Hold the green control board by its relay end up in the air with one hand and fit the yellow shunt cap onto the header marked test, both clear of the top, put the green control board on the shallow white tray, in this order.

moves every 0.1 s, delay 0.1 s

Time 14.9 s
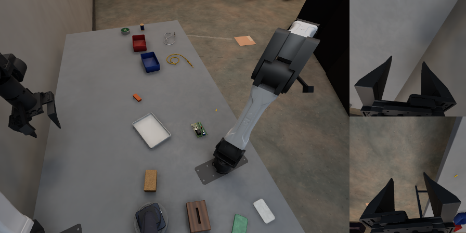C553 R603629382502600501410502457075 L390625334501600498410500457075

hold
R495500499
R487501496499500500500
R473502492497501499500
R459502489496502498500
R451502486496502498500
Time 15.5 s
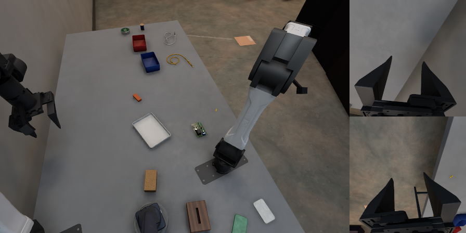C553 R593631379502600497409501458075 L390625334501600498410500457075

R449501484496502498500
R449501483495502497500
R450501483495502497500
R449502483495503498500
R449503484495503498500
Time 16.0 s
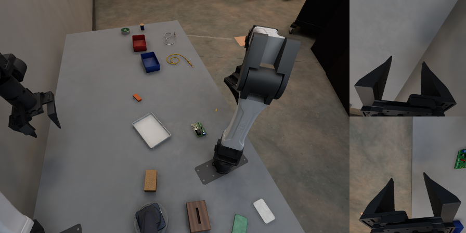C553 R567632372505599489408500461075 L390625334501600498410500457075

R449504484495502497500
R449503483495502497500
R449502483495502497500
R449502483495502498500
R453504484495502498500
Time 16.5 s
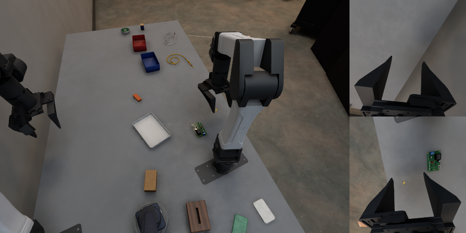C553 R541634365507598481407500464075 L390625334501600498410500457075

R460508485495502498500
R473513488
R486515492
R494513496
R498510499
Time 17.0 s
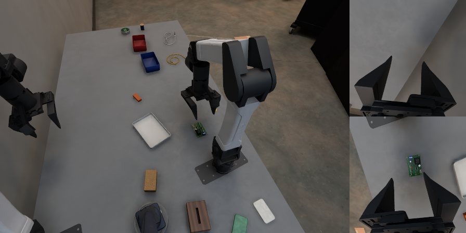C553 R529639360509597477406500466075 L390625334501600498410500457075

hold
R498503499499500500500
hold
hold
R498502498499501500483
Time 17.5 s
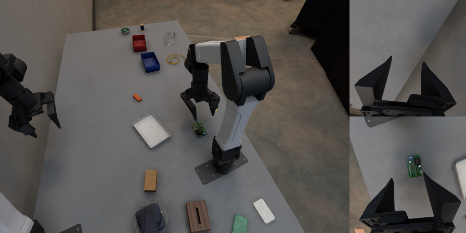C553 R529640360509597476406501466075 L390625334501600498410500457075

R495508492499501499500
R492516486498501498500
R491521485498501498500
R493522488
R496518493499501499500
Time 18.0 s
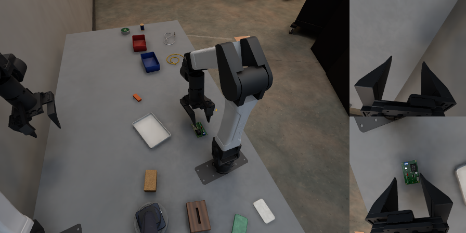C553 R526647355511596475406502467058 L390625334501600498410500457075

R499512497
R499506499
hold
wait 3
R499508497500500500500
R499514496
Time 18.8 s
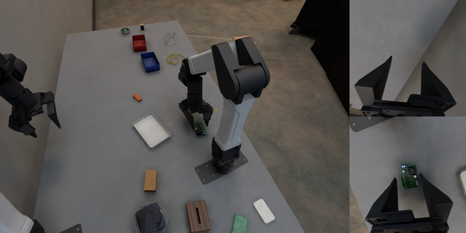C553 R526650355512596474406503467058 L390625334501600498410500457075

R499514496
R499510498
R499507499
R499506499
hold
R499506499
hold
hold
R499508499
R499509499
hold
R499509498
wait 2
R499509498500500500460
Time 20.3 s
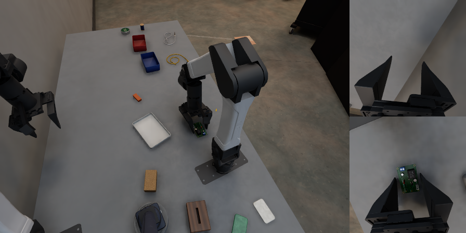C553 R526654354512596475406503467058 L390625334501600498410500457075

R499510499500500500460
R499509498499501501460
R499509498499501501490
R498510499500500501490
R498510498500500501490
R499509498
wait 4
R499504499
R499498499
R498487499
R495475499
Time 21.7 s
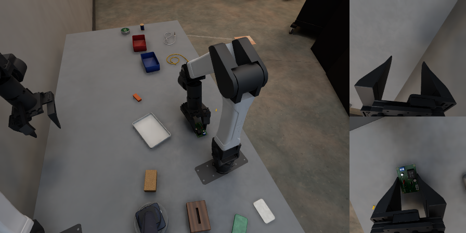C553 R526653353513596474406504467044 L390625334501600498410500457075

R484466498502498502500
R472464493502496502500
R461471486502495502500
R455478482501495501500
R452483480501494501500
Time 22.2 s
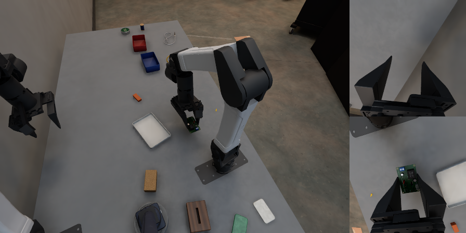C553 R512639349512597478408502461044 L390625334501600498410500457075

R451486481501494502500
R450492481501494501500
R449497482500494501500
R450502483500495501500
R449504484499495501500
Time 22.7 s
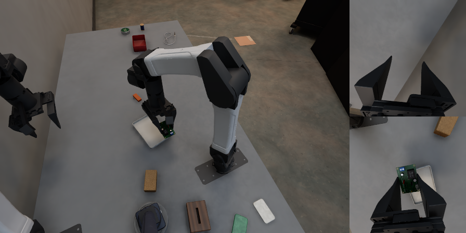C553 R487636341511598481412501452044 L390625334501600498410500457075

R448506485499495501500
R448508487499495501500
R449508487499495500500
R450509487499495500500
R462514489499496498500
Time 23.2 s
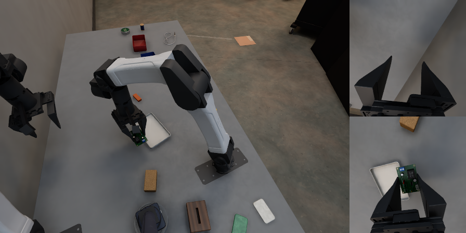C553 R461640335511598482417499444044 L390625334501600498410500457075

R475518491498497496500
R488518494498499495500
R495515497498500496500
R499508498498500497500
hold
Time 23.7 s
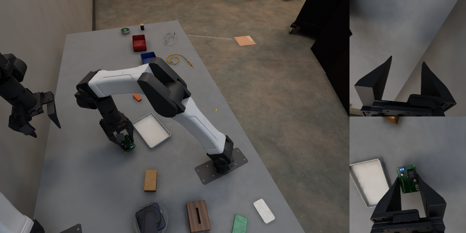C553 R454647333517597480419502442044 L390625334501600498410500457075

hold
hold
R500508498499500498500
R499516497498500497500
R499518498
R500514498
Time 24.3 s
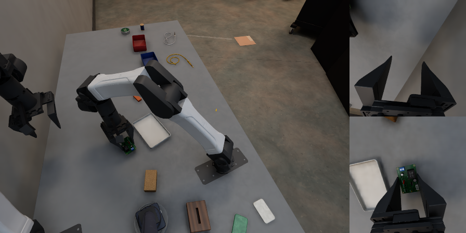C553 R454652333519596479419504442044 L390625334501600498410500457075

R500510498
R500508499
R499507497
R500507498
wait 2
R500505498
R500502498499500500516
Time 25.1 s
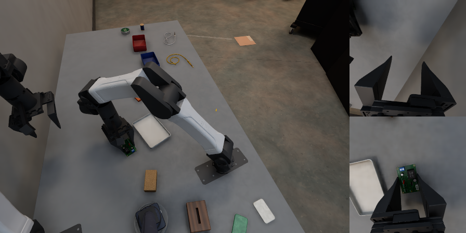C553 R454654333519596479419504442044 L390625334501600498410500457075

R500502498
hold
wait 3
R500493498500500501500 L503500500500503500500
R502483499501501503500 L506501500500507501500
R509470504502503506500 L510502499499513501500
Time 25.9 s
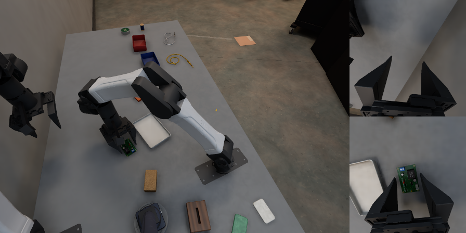C553 R454651333518596480418503443060 L391625335501600498408500460075

R519462508504505507500 L513502498499517502500
R533469517506509506500 L514501498499520502500
R545483524507513503500 L515501498499520502500
R552494526507514501500 L515501498499520503500
R552497525506514501500 L515501498499520503500
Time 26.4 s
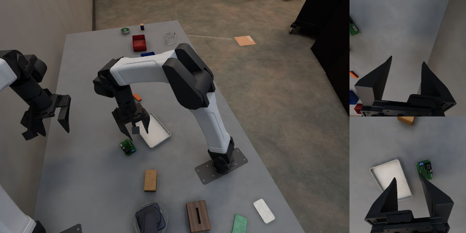C553 R471640342508599487410501457060 L398626334497600495400496492075

R551497525506514501500 L515502498500520502500
R551497527507514501500 L515502499500520502500
R552497527507514501500 L515501498499521503500
R552497526506514500500 L515501499499521503500
R552497525506513500500 L515501499500520502500
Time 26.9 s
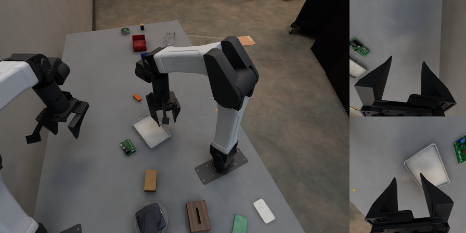C553 R497639356504600497402503481060 L406628333491599495404493527075

R552498525506513501500 L514501499500520502500
R553498525506514501500 L514501499500520502500
R553497526506514501500 L514502499499520502500
R553496526507513500500 L515501499499520503500
R553495525507513500500 L515500499500521503500
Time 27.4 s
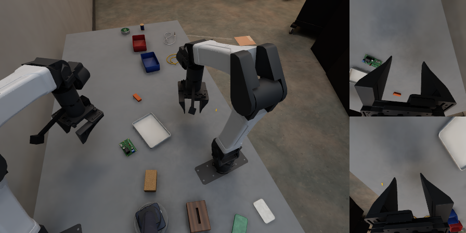C553 R522637369503600507400503505060 L413629332487599497419491558075

R553496525506514501500 L515500500500521502500
R552498524506514501500 L515501499499520502500
R545501522506512500500 L515501499499520502500
R537506520505510500500 L515501499500520502500
R523512514503506501500 L515501499500520502500
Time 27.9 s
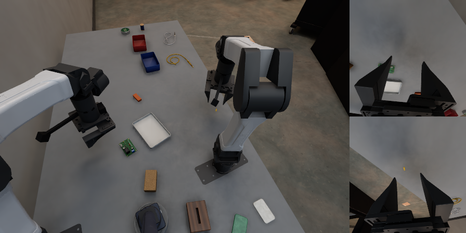C553 R546638381505599516404501527060 L421630332483599501444490582075

R510514507 L516501500500520503500
R503512502 L516501500499521503500
R500508500 L515501499499521502500
R500505500 L515501499499520502500
L516501499500520502500
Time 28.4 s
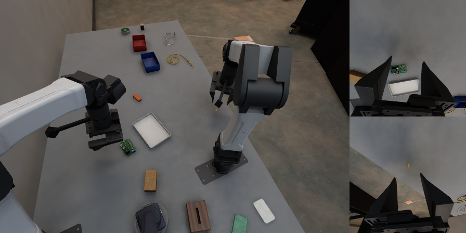C553 R549642383506598517404500529060 L430631331480598505479490597075

L516501499500521502500
L515501499499520502500
L515501500499520502500
L516501500500520502500
L516502499500521502500
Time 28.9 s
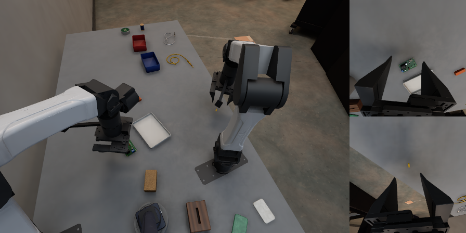C553 R549642383506598517404500529060 L437632331480597510511492599075

L515502500499520502500
L515502500499520502500
L515501500500520502500
L516502499500521502500
L516502499500521502500
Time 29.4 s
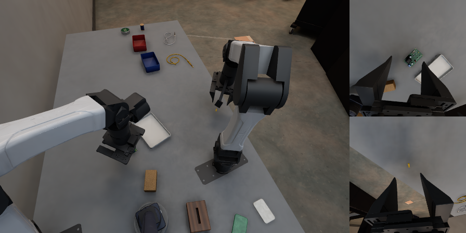C553 R549642383506598517404500529060 L445633330481597515545495589075

L516501499499520502500
L516501500499520502500
L516500500500520502500
L516501499500520502500
L514504499500518502500
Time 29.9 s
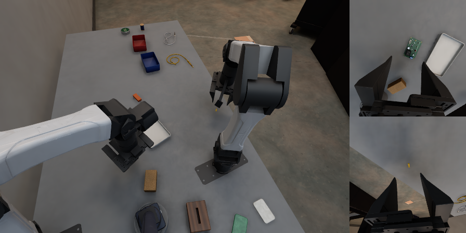C553 R549642383506598517404500529060 L452634330484597519572499569075

L512508500500515502500
L507512500500510501500
L503514501
L500512500
L502508500
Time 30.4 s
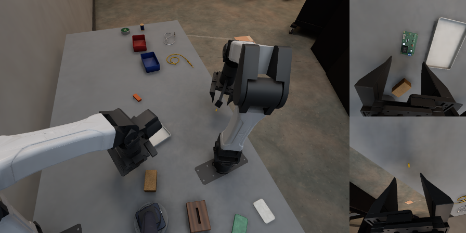C553 R549642383506598517404500529060 L456639330485597521582500558075

hold
L500504500
hold
hold
L500502500
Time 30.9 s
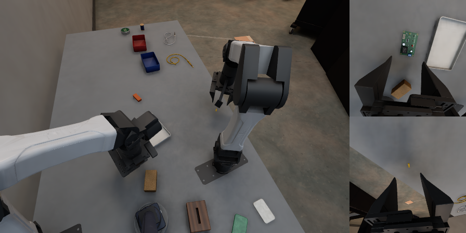C553 R549642383506598517404500529060 L456640330485597521582499558075

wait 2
L498509502500500502483
L495517505501500503500
L495521506502500504500
L494519507502499504500
L495513506501499503500
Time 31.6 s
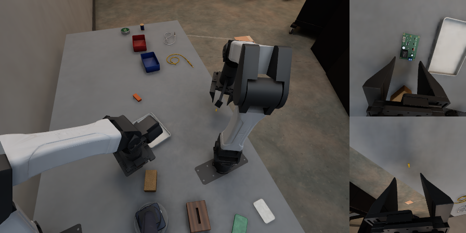C553 R549642383506598517404500529060 L454647332481595523581502559058

L497509504
hold
L499504501500500501500
L498503500
hold
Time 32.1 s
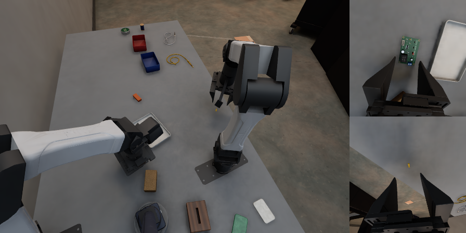C553 R549642383506598517404500529060 L454648333480595523581502559058

hold
hold
L499509501501500501500
L498515501501499502500
L497515501
L499511501
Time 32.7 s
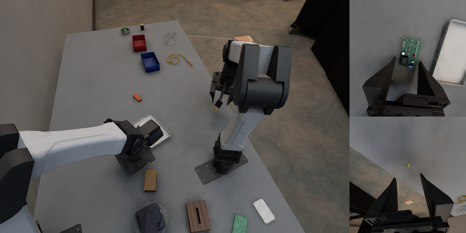C553 R549642383506598517404500529060 L453653333478595524580503560058

L500507501
L499508501
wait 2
R499502500 L500508501500500501460
L500509501500500501460
L499508500500500500460
L497508498499500501490
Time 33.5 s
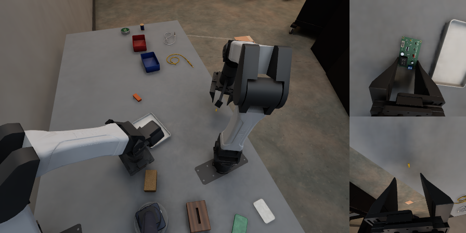C553 R549642383506598517404500529060 L454653334479594525580502560044

R499502500 L498509498499500501490
L497509498498499501490
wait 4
L498504497
L498497497
L499487498498500500500
L503475499500500498500
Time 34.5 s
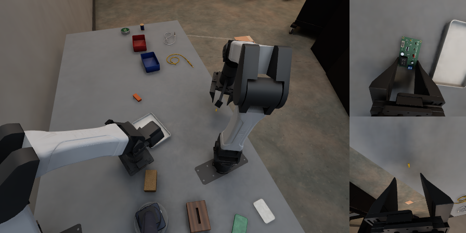C553 R549642383506598517404500529060 L453652333477594524580505559044

L511466500503501493500
L518463501505502488500
L525472500506504485500
L527483498507505484500
L528489498507505484500
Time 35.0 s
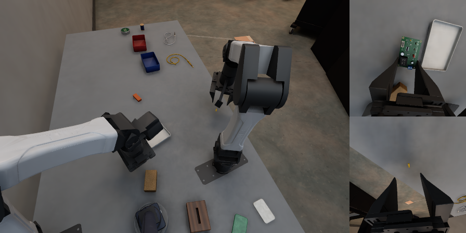C553 R549642383506598517404500529060 L460639333493595530582488556044

R499502500499500501462 L528491498507505484500
L528489499507505483500
R499503500 L527487498507505483500
R499508501 L527485497507506483500
R498516502500501501500 L527484496507506484500
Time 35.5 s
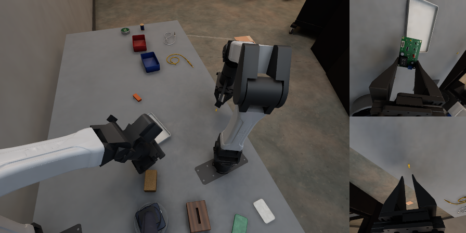C553 R549642383505598517404500529022 L474634332522589539579460547044

R498521502499502501500 L526483495507506484500
R497520502499502501500 L526483495507506483500
R497515502 L524484496507506484500
R497510501500501501500 L521487497506505487500
R498506500 L516489497504504491500
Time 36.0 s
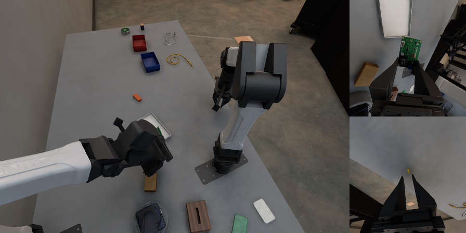C553 R548650384505598516405500531022 L486628329548575545569436534044

L512491497503503493500
L508493499
L505495500502501497500
hold
hold
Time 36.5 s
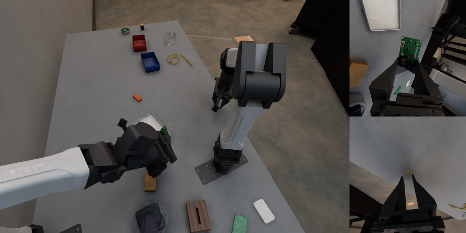C553 R548651384505598517405500532022 L490626329555570545565430530044

hold
R497508498
R495512498499499500500
R496512498
R497509500
R499507500
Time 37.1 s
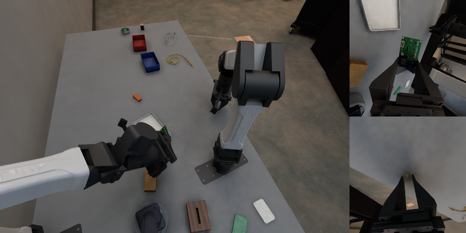C553 R547654384505599516405500531022 L490626329555570545565430530044

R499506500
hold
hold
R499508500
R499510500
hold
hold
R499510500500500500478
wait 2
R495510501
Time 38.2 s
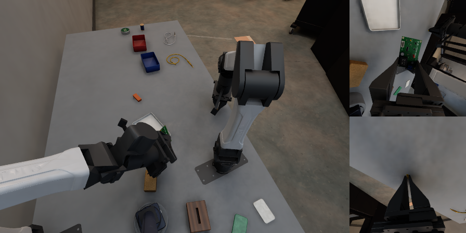C553 R548655383507598516405502530004 L490626329555570545565430530044

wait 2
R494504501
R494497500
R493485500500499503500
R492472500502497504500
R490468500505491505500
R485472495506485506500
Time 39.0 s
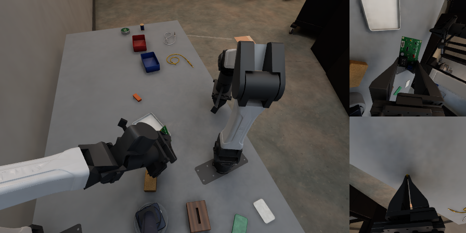C553 R546648382504599516404499528004 L490626329555570545565430530044

R482480491506482507500
R481484489506481507500
R482487487505481507500
R482488486505481507500
R482488486505481507500
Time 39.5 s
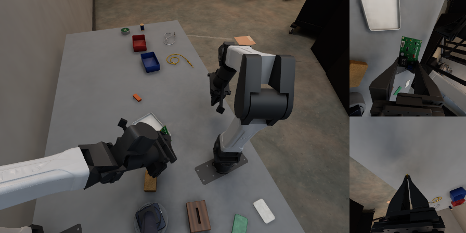C553 R538639378486596525401487496004 L490626329555570545565430530044

R481489486505481507500
R481489486505481507500
R482488486505481507500
R482487486506481507500
R481488486506481507500
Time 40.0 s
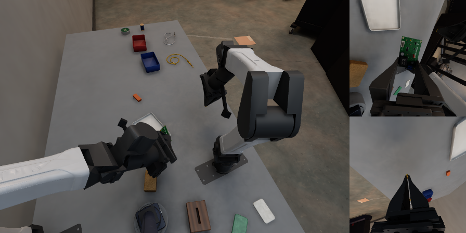C553 R529633372467591526410477463004 L490626329555570545565430530044

R481489486505481507500
R481489487505481507500
R481488487505481507500
R481487487505481507500
R482486487506481507500
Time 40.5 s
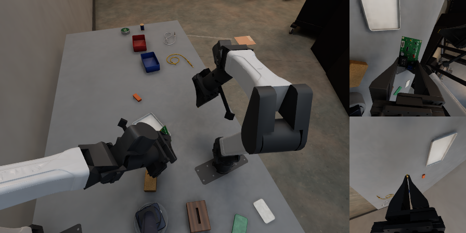C553 R519628366449583520430472435004 L490626329555570545565430530044

R482485487506481507500
R482485487506481507500
R482486488506481507500
R482487487506481507500
R482486486506481507500
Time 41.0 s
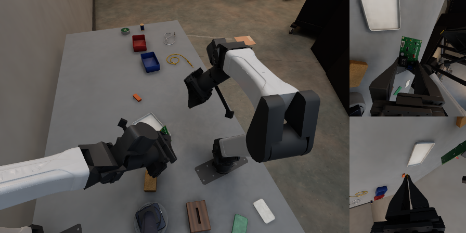C553 R511622359435575508458473414004 L490626329555570545565430530044

R482486486506481508500
R482486487506481508500
R482486486506481507500
R483486485506481507500
R483487485506481507500
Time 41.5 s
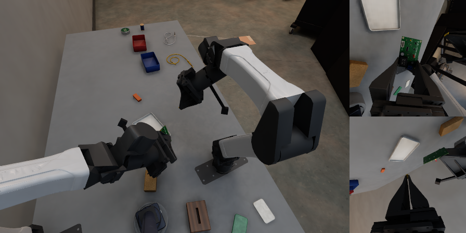C553 R502615352426567492491479403004 L490626329555570545565430530044

R483487485506481507500
R483487487505481507500
R483487487505481507500
R483492487505483506500
R484498486504487505500
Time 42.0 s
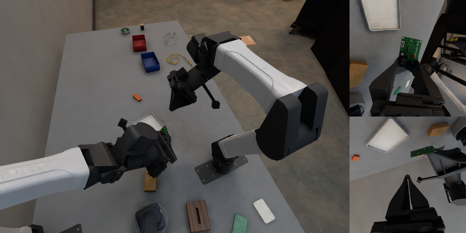C553 R494610346424560474525490404004 L490626329555570545565430530044

R488505488502492504500
R491510491501496502500
R495510494
R497506496
R499504498
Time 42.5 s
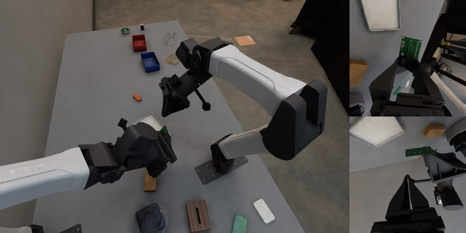C553 R489612341425557468535493407004 L490626329555570545565430530044

R500502499
hold
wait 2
R496510495498502500500
R492518490496504499500
R491520489496504499500
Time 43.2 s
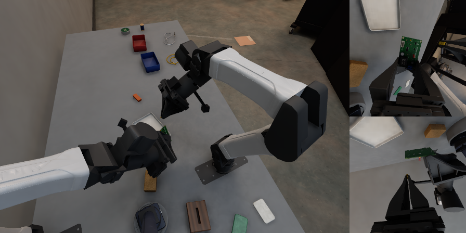C553 R487616339424556468533490406004 L490626329555570545565430530044

R492515492497503500500
R496511495498502500500
R500508497
R502505499
R503504499
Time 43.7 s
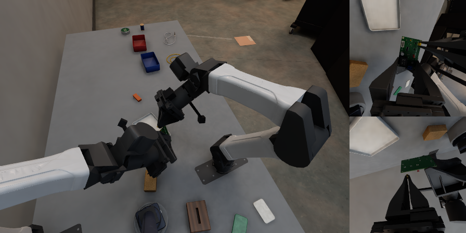C553 R485621337423555468530487405004 L490626329555570545565430530044

hold
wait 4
R501502501
R501503502
R501503501
hold
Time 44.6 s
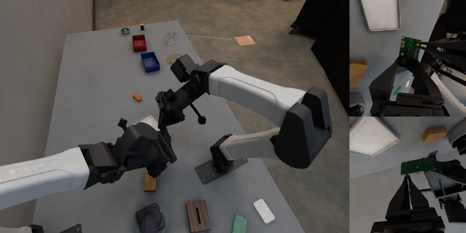C553 R486622337423556468530488405004 L490626329555570545565430530044

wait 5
R501503501
R501504502
R500503502
hold
hold
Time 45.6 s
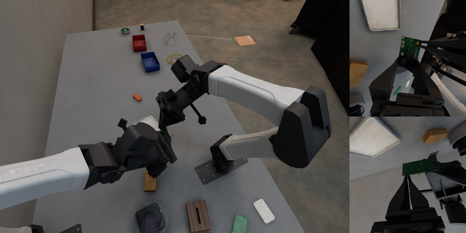C553 R486623337423556469530488405004 L490626329555570545565430530044

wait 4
R501501499
R503502499
R506505498499501497500
R509508498498502494500
R508508498
hold
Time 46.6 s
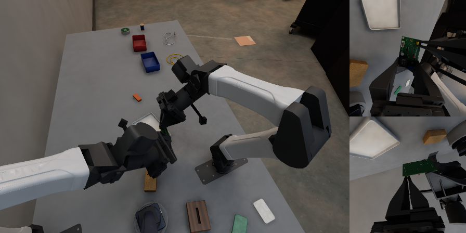C553 R487623337424556468529486405004 L490626328555570544565430530044

R507507499
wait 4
R502503497499501498500
R499500496499500500500
R503504497499500498500
R507509497499501495500
R507509497499501495500
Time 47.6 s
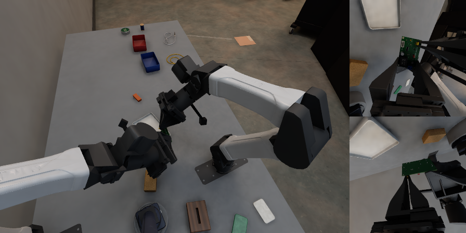C553 R487623336424556468529486406004 L490626328555571544565430530044

hold
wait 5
R501504501501500499500
R497501504502500501500
R501505503501501499500
R506509501499502495500
